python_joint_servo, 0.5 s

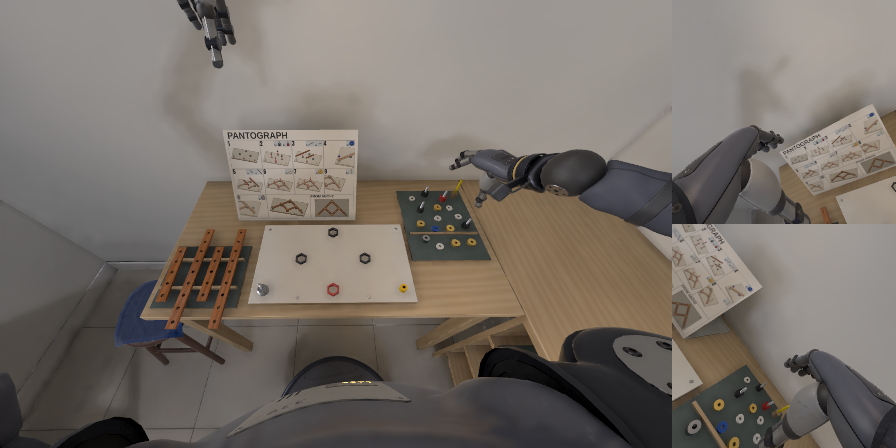R joints 52 95 -61 123 53 -36 35, 498 -406 245, 29 -9 -95, 94 20 27, 96, tips 15 -12 123, 21 106 124, 4 106 125, -13 107 122, -28 104 102. L joints 114 25 -75 78 76 -97 50, 603 106 524, 0 0 -100, -100 0 0, 96, tips 15 12 123, 21 -106 124, 4 -106 125, -13 -107 122, -28 -104 102. Torso joints 737. Base. Head -9 53. Camera 124 -11 640, 60 -9 -80, -15 -99 0
right.servo_j([0.916, 1.655, -1.061, 2.143, 0.919, -0.634, 0.618])
right.gripper.move(0.096)
right.move_thumb(0.015, -0.012, 0.123)
right.move_index(0.021, 0.106, 0.124)
right.move_middle(0.004, 0.106, 0.125)
right.move_ring(-0.013, 0.107, 0.122)
right.move_little(-0.028, 0.104, 0.102)
left.servo_j([1.986, 0.436, -1.304, 1.357, 1.331, -1.688, 0.881])
left.gripper.move(0.096)
left.move_thumb(0.015, 0.012, 0.123)
left.move_index(0.021, -0.106, 0.124)
left.move_middle(0.004, -0.106, 0.125)
left.move_ring(-0.013, -0.107, 0.122)
left.move_little(-0.028, -0.104, 0.102)
torso.move(0.737)
base.move(0.000, 0.000, 0.000)
head.move(-0.149, 0.921)

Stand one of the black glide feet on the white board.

right.servo_j([0.879, 1.719, -1.082, 2.173, 1.048, -0.848, 0.836])
base.move(0.000, 0.000, 0.001)
